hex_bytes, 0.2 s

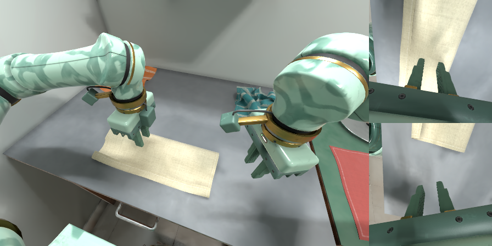R 152 303 132, -1 100 -4, -14 4 99, 24. L -115 332 226, -2 100 -3, 32 4 95, 24. Base. Head 18 50. Camera 1189, 0 77 64, 100 0 0

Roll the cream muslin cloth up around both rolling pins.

66780F7D07D07EE693C7975B8868227CE8007FFC79800800800800800
